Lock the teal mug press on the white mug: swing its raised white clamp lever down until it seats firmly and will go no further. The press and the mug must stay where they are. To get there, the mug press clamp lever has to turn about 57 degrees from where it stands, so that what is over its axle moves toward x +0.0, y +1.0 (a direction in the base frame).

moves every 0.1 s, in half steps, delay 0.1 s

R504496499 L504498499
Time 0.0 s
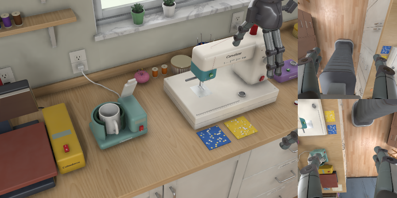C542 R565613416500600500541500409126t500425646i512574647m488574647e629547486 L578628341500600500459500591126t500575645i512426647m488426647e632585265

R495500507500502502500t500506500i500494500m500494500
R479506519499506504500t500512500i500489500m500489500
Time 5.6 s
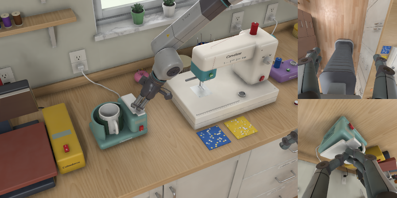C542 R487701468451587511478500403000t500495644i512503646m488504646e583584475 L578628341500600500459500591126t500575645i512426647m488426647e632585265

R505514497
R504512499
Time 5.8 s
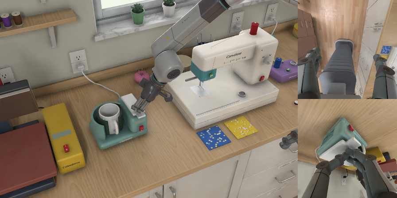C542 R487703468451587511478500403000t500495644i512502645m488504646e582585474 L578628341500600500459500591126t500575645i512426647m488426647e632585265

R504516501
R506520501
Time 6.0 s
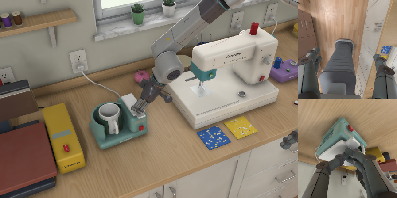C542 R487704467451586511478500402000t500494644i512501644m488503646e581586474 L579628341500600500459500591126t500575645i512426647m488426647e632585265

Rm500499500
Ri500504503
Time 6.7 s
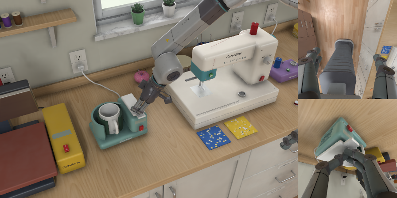C542 R487704467451586511478500402000t500494644i512500643m488503646e581587473 L578628341500600500459500591126t500575645i512426647m488426647e631585265

R514434500t500484506i500521508m500516505
R519404495t500457508i500545508m500544507
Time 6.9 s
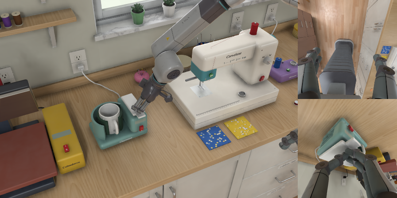C542 R487702468452587511478500402000t500494644i512503645m488503646e582585474 L578628341500600500459500591126t500575645i512426647m488426647e631585265

R532396491t500437501i500563501m500565500
R542400489t500450496i500548497m500552496e548444526
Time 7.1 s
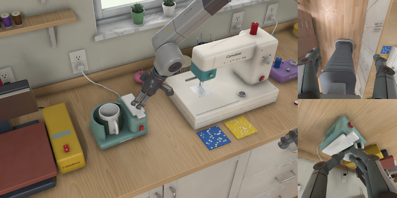C542 R489694468451587511478500402028t500476650i512522652m488520651e586578476 L578628341500600500459500591126t500575645i512426647m488426647e632585265

R548414490500500500500t500471494i500531493m500532494e549448522
R548432491t500487496m500513496
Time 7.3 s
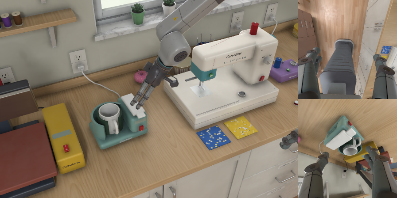C542 R493683466451586511478500402108t500436649i512562652m488560651e591571479 L578628341500600500459500591126t500575645i512426647m488426647e632585264

R544448491i500506497m500505498
R536464492
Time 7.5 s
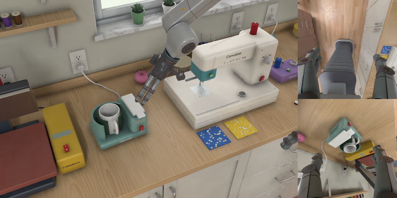C542 R497676466451586511478500402126t500425646i512573648m488572648e596566480 L578628341500600500459500591126t500575645i512426647m488426647e632585265

R521480495t500501500
R511490498t500502500i500500499
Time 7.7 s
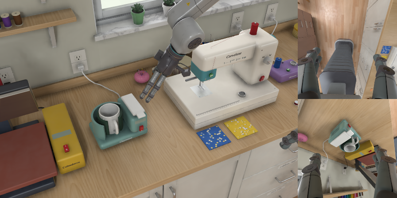C542 R501672465451586511478500402126t500423645i512574647m488573647e600561480 L578628341500600500459500591126t500575645i512426647m488426647e632585265

hold
hold
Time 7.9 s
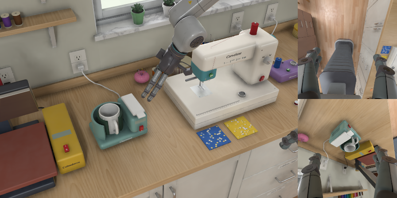C542 R502672465451587511478500402126t500424646i512574647m488573647e600561480 L578628341500600500459500591126t500575645i512426647m488426647e632585265

hold
hold
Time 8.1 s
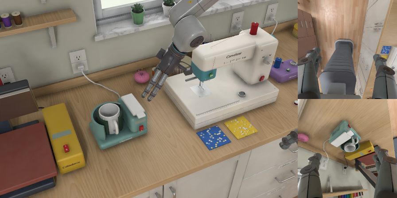C542 R502671465451587511478500402126t500425646i512574646m488574647e600561480 L578628341500600500459500591126t500575645i512426647m488426647e632585265

hold
hold
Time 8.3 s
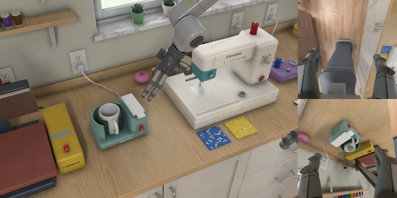C542 R502671465451587511478500402126t500425645i512574646m488574647e600561480 L578628341500600500459500591126t500575645i512426647m488426647e632585265

hold
hold
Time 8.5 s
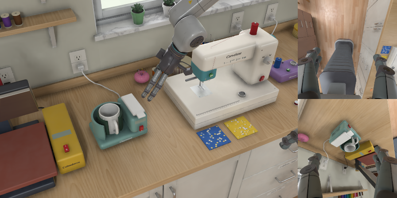C542 R502671465451587511478500402126t500425645i512574646m488574647e600561480 L578628341500600500459500591126t500575645i512426647m488426647e632585265

hold
hold
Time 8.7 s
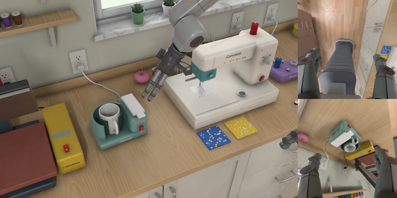C542 R502671465451587511478500402126t500425645i512574646m488574647e600561480 L578628341500600500459500591126t500575645i512426647m488426647e632585265

done
